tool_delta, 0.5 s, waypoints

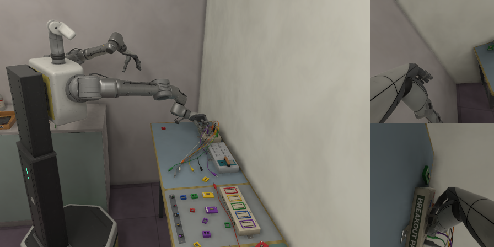R 187 858 1750, 61 51 -61, 73 -5 68, 0, tips 18 41 121, 20 61 123, 7 49 68, -11 47 60. L -334 567 2038, 0 100 0, -72 0 -69, 104, tips 9 10 133, 25 -112 135, 7 -113 135, -11 -113 131. Base. Camera 901, 2 42 91, 100 -5 0

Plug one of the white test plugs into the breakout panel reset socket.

R497502497500500500500t503516493i502485492m500500500r500500500 L499501499500500500500 B500500500
